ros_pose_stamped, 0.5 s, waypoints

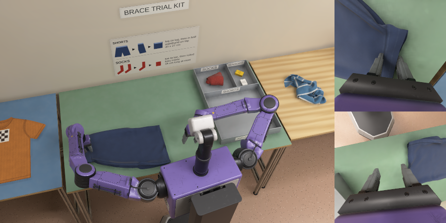R 340 -81 132, 3 24 -97, 11 96 24, 59. L 541 469 16, -1 -13 -99, 9 99 -13, 39. Base. Camera -582 402 1770, 56 -21 -80, -34 -94 1
right_pose: {position: {x: 0.3404, y: -0.0811, z: 0.1325}, orientation: {x: 0.057, y: 0.991, z: 0.121, w: 0.006}}
right_gripper: {position: 0.0593}
left_pose: {position: {x: 0.5406, y: 0.4690, z: 0.0158}, orientation: {x: -0.048, y: -0.997, z: 0.066, w: 0.003}}
left_gripper: {position: 0.0387}
base: {forward: 0.0000, left: 0.0000, turn_left: 0.000}

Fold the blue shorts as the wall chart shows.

right_pose: {position: {x: 0.3408, y: -0.0813, z: 0.1322}, orientation: {x: 0.057, y: 0.991, z: 0.121, w: 0.006}}
left_pose: {position: {x: 0.5398, y: 0.4597, z: 0.0125}, orientation: {x: -0.048, y: -0.993, z: 0.104, w: 0.007}}
left_gripper: {position: 0.0248}
